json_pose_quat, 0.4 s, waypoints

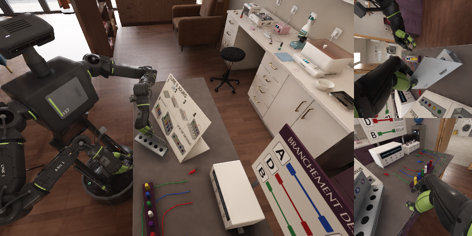R 463 -76 113, 33 54 -78, 86 -51 0, 16, tips 15 25 125, 15 69 126, 6 43 74, -10 40 66, -21 39 59. L 480 83 154, 57 -1 -82, 3 100 1, 0, tips 15 -39 124, 17 -51 125, 6 -45 63, -10 -43 56, -22 -41 51. Base. Camera 817 -279 842, -30 57 -76, 89 46 0
{"right": {"position": [0.463, -0.076, 0.113], "rotation": [0.164, -0.819, -0.465, -0.292], "gripper": 0.016, "thumb": [0.015, 0.025, 0.125], "index": [0.015, 0.069, 0.126], "middle": [0.006, 0.043, 0.074], "ring": [-0.010, 0.040, 0.066], "little": [-0.021, 0.039, 0.059]}, "left": {"position": [0.480, 0.083, 0.154], "rotation": [0.298, 0.014, 0.955, 0.001], "gripper": 0.000, "thumb": [0.015, -0.039, 0.124], "index": [0.017, -0.051, 0.125], "middle": [0.006, -0.045, 0.063], "ring": [-0.010, -0.043, 0.056], "little": [-0.022, -0.041, 0.051]}, "base": [0.000, 0.000, 0.000]}

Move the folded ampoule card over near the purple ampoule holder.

{"right": {"position": [0.461, -0.075, 0.114], "rotation": [0.163, -0.820, -0.465, -0.292], "middle": [0.006, 0.044, 0.074], "ring": [-0.010, 0.040, 0.067]}, "left": {"position": [0.479, 0.084, 0.154], "rotation": [0.299, 0.018, 0.954, -0.002], "thumb": [0.018, -0.048, 0.121], "index": [0.018, -0.041, 0.122], "middle": [0.006, -0.045, 0.064], "little": [-0.021, -0.040, 0.052]}, "base": [0.010, -0.010, 0.008]}
